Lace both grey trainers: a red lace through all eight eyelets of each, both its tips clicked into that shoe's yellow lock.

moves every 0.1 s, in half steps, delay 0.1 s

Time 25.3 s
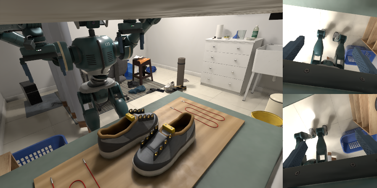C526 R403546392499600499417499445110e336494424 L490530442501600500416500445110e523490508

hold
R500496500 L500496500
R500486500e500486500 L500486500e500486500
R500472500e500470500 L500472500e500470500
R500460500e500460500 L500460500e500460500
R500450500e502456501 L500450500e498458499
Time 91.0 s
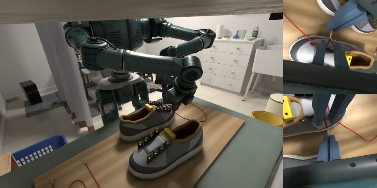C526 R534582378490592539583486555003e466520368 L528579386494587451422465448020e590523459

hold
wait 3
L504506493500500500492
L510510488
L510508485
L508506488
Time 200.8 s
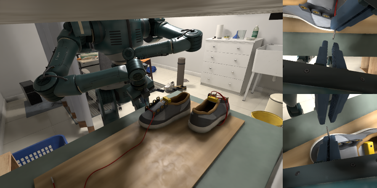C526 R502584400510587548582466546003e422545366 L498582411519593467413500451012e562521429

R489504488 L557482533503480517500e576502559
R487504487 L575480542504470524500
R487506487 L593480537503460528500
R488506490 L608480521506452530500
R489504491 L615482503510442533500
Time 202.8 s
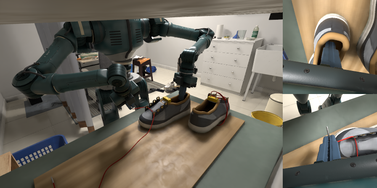C526 R486585389510588547581465547003e405540366 L550590413488599492550499413000e597523480

R440494471491478492500
R439494472489474491500
R437496473489468491500
R438496474488464490500
R439494472486460488500
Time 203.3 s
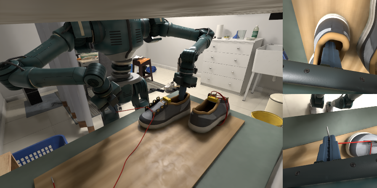C526 R468583382507591542565464567003e390533370 L550589413488599492550499413000e597523480

R439494472486456488500
R438496474486454488500
R435496475486452488500
R437494476486450488500
R437494476487450491500
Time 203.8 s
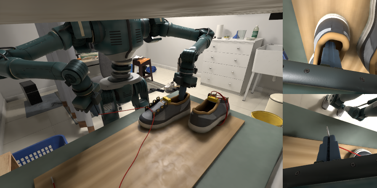C526 R451582374502595531527470591003e377523375 L550589413488599492549499413000e597523480

R437494476487452494500
R434494476489454495500
R434496476491456496500
R436496477491460496500
R436494477492464497500
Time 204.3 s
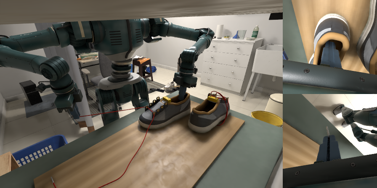C526 R433580368496598520482480596003e366512384 L550589413488599492549499413000e597523480

R433494478494470498500
R437496480496476499500
R444496480496482499500
R452496483497490501500
R463496488499496502500
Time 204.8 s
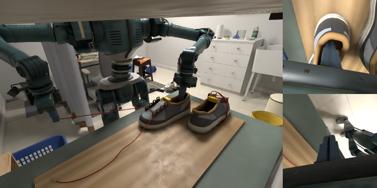C526 R414579362493599512456486589003e359497395 L550589413488599492549499413000e597523480

R477498492500498500500
R491500496
hold
hold
hold
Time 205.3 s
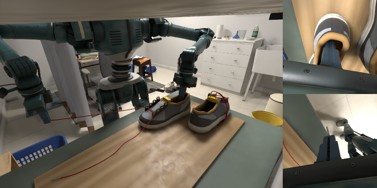C526 R409578361493599512455486588003e358496396 L550589413488599492549499413000e597523480

hold
R542504520503460492500 L495476497
R582508539504420486500 L490454493
R596510544503410485500 L487450491
R596508544503414485500 L486450488502494501512
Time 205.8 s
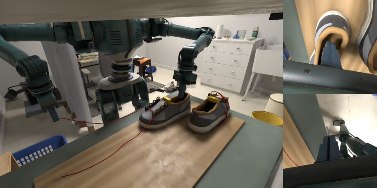C526 R418579365494599512430487570003e360500393 L549584413488599492550499413000e597521479

R592508546501420484500 L485448483509464501500
R587510542497428483500 L485448478515436503500
R569508533494444487500e539544466 L487462480516432501500
R550506526495462492500 L489476483516436498500
R545504522494468494500 L489484483514438497500
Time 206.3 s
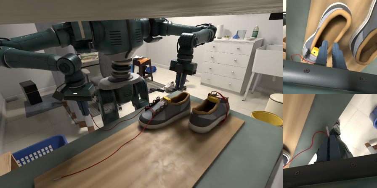C526 R443582376500600508400499506003e369516381 L545571408489599497578506438012e596517471

R547506523494468494500 L487486484514438497500
R560508529493462493500 L473494480518434490500
R575510539489458491500 L455502473525426480500e458490411
R582510542485462490500 L443508467527424470500e436490389
R582510542485468490500 L435510465528428461500e414488379
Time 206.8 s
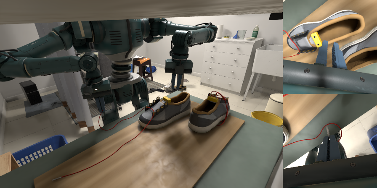C526 R459584383504600501404504471003e382528373 L538569403496600509600504499012e589516455

R580510543485476490500 L433512468526436460500e402470386
R579510544484484492500 L437514468521446461500e397454402
R582510546477492487500 L447516475515460467500e407470427
R584510547470498483500e613542500 L456516483508476477500e428488453
R583510549465500480500e626518497 L469516492502488489500e455494473
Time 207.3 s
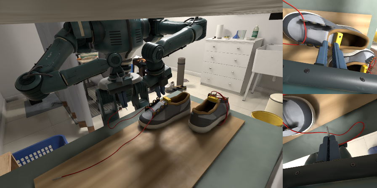C526 R484587396516597482413505451003e416547368 L520573394521591535578463550012e559508425

R579510547464500479500e637500499 L479520496499496497500e475498486
R569510538469500482500e624488504 L484524499
R554510528477500487500e600482508 L484526502
R535512516488500492500e563482506 L486528503
R523512505e531488501 L490528505
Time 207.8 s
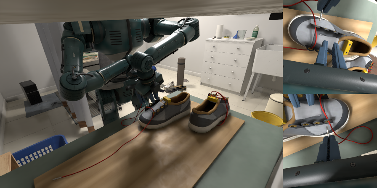C526 R502589406530585457413505450003e443546368 L514578394523590536575460552012e555509423

R512508500 L495518504
hold
hold
hold
hold
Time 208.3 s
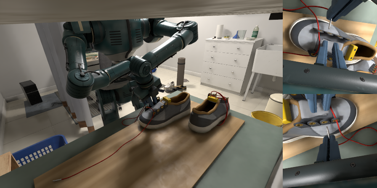C526 R506591407531584456414505450003e447544369 L513582395523590536575460552012e554512423

hold
hold
R505496496e507488497 L498506503
R508492491499498502500e511478490 L497512505
R510492488e508476488 L497516505
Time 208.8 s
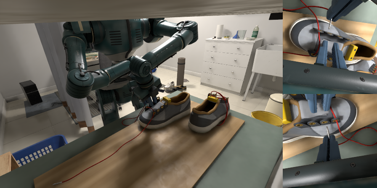C526 R506590406531584456414505450003e447543368 L513583395522590536575460552012e554512423

R511494483e503474488 L499514502
R511494479e502472487 L498510503
R511496479e502474487 L497508505
R508498488e502486494 L498506503
R504498498501500498500e499494497
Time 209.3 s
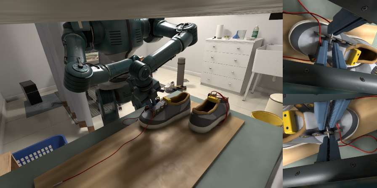C526 R509589402530584455414504449003e449536365 L512586396522590536575460552012e554514423

hold
L500500500500500500488
hold
hold
hold
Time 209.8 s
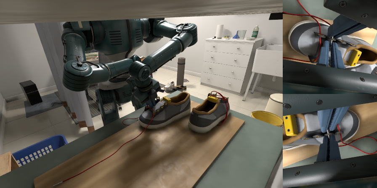C526 R509589401531584456414505449003e448535365 L512586396523590536575460552004e554514423

hold
L500500500
hold
hold
hold
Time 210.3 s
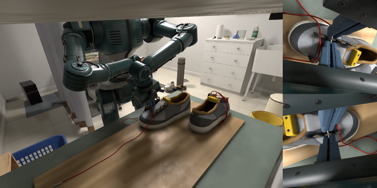C526 R509589401531584456414505449003e448535365 L512586396523590536575460552003e554514423

hold
hold
R500500500500500500510
hold
Re507488497
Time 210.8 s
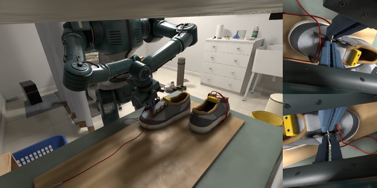C526 R509589401531584456414505449013e448535365 L512586396522590536575460552003e554514423

hold
hold
R498492503e507488497 L504498493
R496480507e512478496 L509496487
R497476505e512474496 L511496483
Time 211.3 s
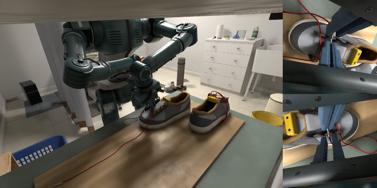C526 R509586402531584456414505449013e451531364 L513586395522590536575460552003e554514423

R499480502e512474496 L510496480
R497484501e511476498 L511496479
R500484500500500500507e509476497 L513494480
R501488498502500504500 L510494485502502501500
R503490495504500505500 L507492490504502505500
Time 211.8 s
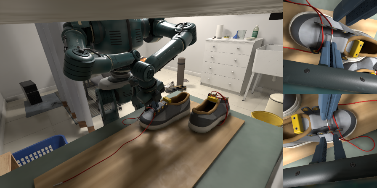C526 R509582402531584456414505449020e453526363 L516585390522590537576460552003e553513423

R508490488509500508500 L502490494506500509500
R512492486511502512500 L501488496510500511500
R512494482515502514500 L502488497513502516500
R513496480516500515500 L501486498514502519500
R510498485510500511500 L500490500510500514500
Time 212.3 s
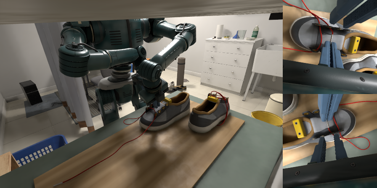C526 R511580398521591465413501450020e451522361 L517582388513588545581464547003e552514423

hold
R500500500502500501500
hold
R500500500
hold
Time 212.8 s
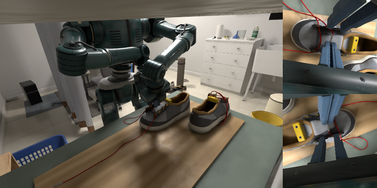C526 R512580397518593468413499450020e450521361 L516581388509588548582466546003e552515423

hold
hold
R504506491499500497492
R507512483
R507512483
R508506488
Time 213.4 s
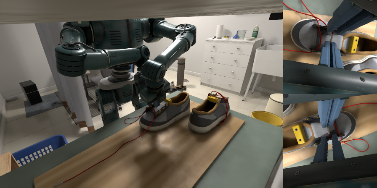C526 R513581395519593468413500450012e449522360 L516581388509588547582466546003e552515423

R506502494500502500500
hold
hold
R500500500500500500488
hold
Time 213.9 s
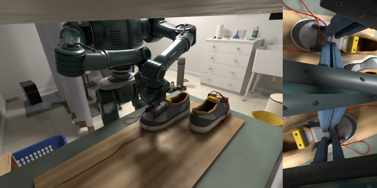C526 R514582394518593468413500451012e449522360 L516581388509588547582466546003e552515423

hold
hold
hold
hold
L500500500500500500510
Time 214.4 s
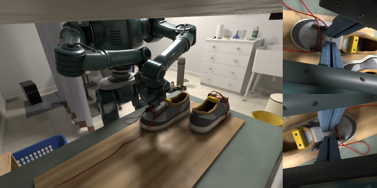C526 R514582394518593468413500451003e449522360 L517581389509588547582466546003e552515423

hold
hold
hold
L503498495
L510494485
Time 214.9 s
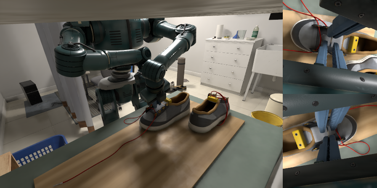C526 R514582394518593468413500451003e449522360 L517581389509588547582466546013e552515423

R501500498506498494500 L510492480
R502500497517498489500 L508496484
R502500494524498485500 L506498487
R503502492525498483500 L507500490
R504500491523498484500 L507500490501500503500
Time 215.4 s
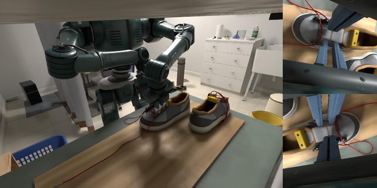C526 R514582393525594478414512450003e441523359 L519579384509587548582466546013e550514422

R503500492522500485500 L508502488500498507500
R503502495519500486500 L509504487500496512500
R503504495518498488500 L509506487500496512500
R503504495514498490500 L508506488500496514500
R501504496509500494500 L507508490501496517500
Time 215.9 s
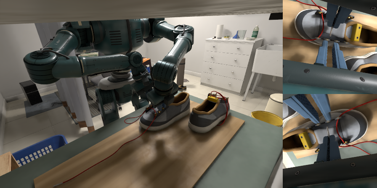C526 R515583391539592497418533454003e427525358 L521580381502588548583472548013e550516422

R501504498508500495500 L507510490500494519500
R501504498508500495500 L505510492500494519500
R501508498 L502516497500494522500
R500514500 L496526502499492523500
R500514500 L497526505500494519500
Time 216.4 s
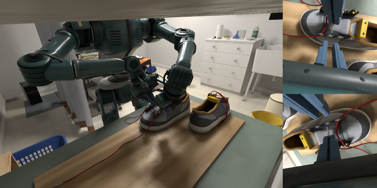C526 R515584390543590504420540456003e423527358 L522583379483586548584488552013e551520423

L501512503501496510500
hold
hold
hold
L500500500
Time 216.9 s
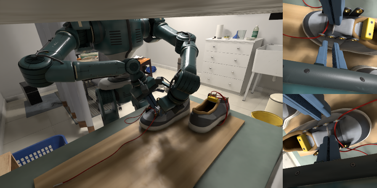C526 R515586390543590504420540456003e423528358 L522586379473584548583495555013e553523425

hold
hold
R500502500502498501500 L499500502
R501504498 L497502501
R507506490 L496504502
R511506483 L497504505
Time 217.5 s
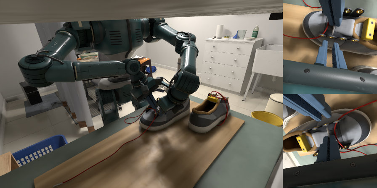C526 R515587390542590505420540455003e423528358 L521587380474584548583495555013e553523425

R512504482 L497504505
R514502483 L497504505
R509502489
L500502500
hold
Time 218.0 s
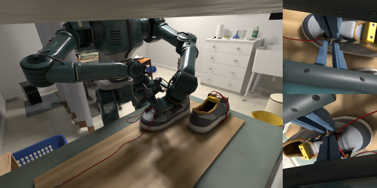C526 R518588386542590505420540455003e424528358 L521588381474584548583495555013e554524425

L500500500500502500487
hold
hold
R500500500
hold
hold
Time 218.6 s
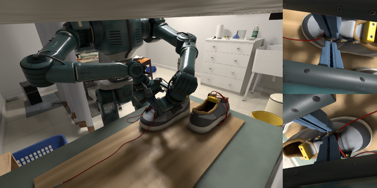C526 R518588386542591505420540455003e424528358 L521588381474584548584495554003e553524425

hold
hold
hold
R500500500501500498510
hold
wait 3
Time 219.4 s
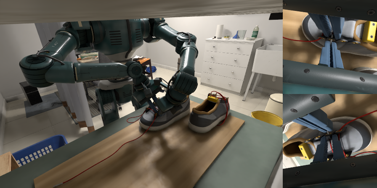C526 R518588386543590505420541456013e424528358 L521588381474584548584495554003e553524425

R498490503 L504504493
R496478507 L510506488
R497476505 L511504483
R499478502 L513502480
R499482502 L515502477
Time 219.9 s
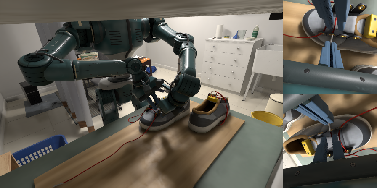C526 R517584387543590505420541456013e423526358 L522588378474584548584495554003e550524424

R500488500499500502507 L515500477498500499500
R502492497497500501500 L511498483496500499500
R504496493494500498500 L507492490491500499500
R509496487488500497500 L504486493484498502500
R512498482482500495500 L503478495478498505500
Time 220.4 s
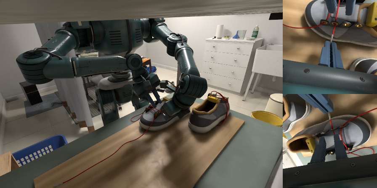C526 R517581386543590503420540455020e424525357 L525588373474585545584497555003e544523421

R514498478479500496500 L502470497471500507500
R514500478479500496500 L499468497468500508500
R510500485486500496500 L498478499480498506500
hold
L500500500500500500500
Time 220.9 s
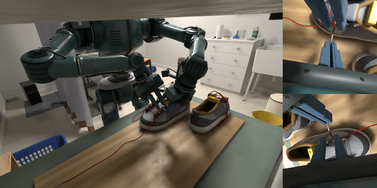C526 R521580381547588488422534448020e427524357 L526581372469592524583514554003e565519430

L500500500
hold
hold
hold
hold
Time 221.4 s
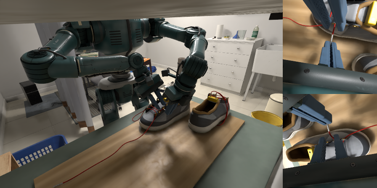C526 R521580381547588488422534448020e426524357 L526581372469592524583514554003e565519430

hold
R505506492498500499492
R511510483498502499500
R513508484
R509504489
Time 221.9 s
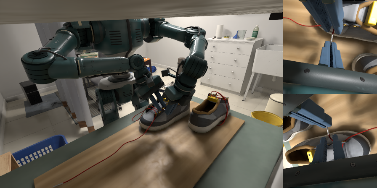C526 R522581379547587487421534449012e427525358 L526581372469592524583514554003e565519430

R504502493
hold
R500500500
R500500500500500500488
hold
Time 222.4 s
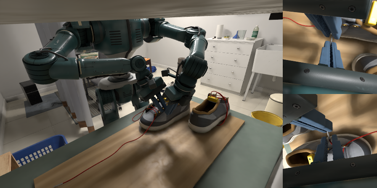C526 R523582377547587487421534449012e428525358 L526581372469592524583514554003e565519430

hold
R500500500
hold
hold
L500500500500500500510
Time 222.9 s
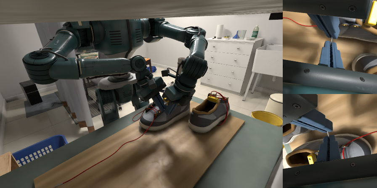C526 R523582377547587487421534449003e428525358 L526581372469592524583514554003e565519430

L500500500500500500509
hold
hold
hold
R498500503 L503500495
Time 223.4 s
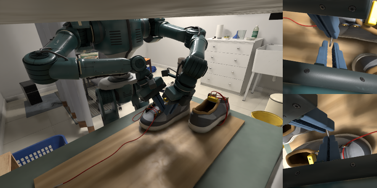C526 R523582377547587487421534449003e428525358 L526581372469592524583514554012e565519430

R496500507 L508500488
R492498502 L512498486
R489496495 L514494490
R486492488 L516492494
R480490482 L519494500499500502500
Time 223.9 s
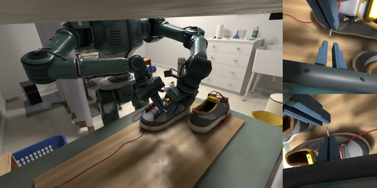C526 R521581377547587487421535449003e425524357 L529580370469592524583514554012e563518429

R475486476 L523496505
R474486474 L525496509498498503500
R476486470500502500500 L526494512
R478484469501504503500 L525492514499500502500
R476484467502508504500 L520488518494504498500
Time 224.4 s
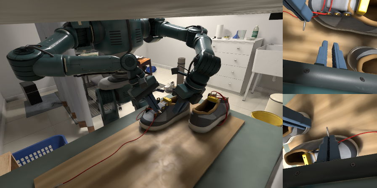C526 R514578370547587486421534450003e416521357 L535579372467592522582516555012e569517433

R474486466504512505500 L516482527486510493500
R477486466504516505500 L509478537480518490500
R478484464505520508500 L504476541476526489500
R478484464506522509500e489482498 L498480539478534490500
R478486464506524509500e492478497 L496482536482540495500
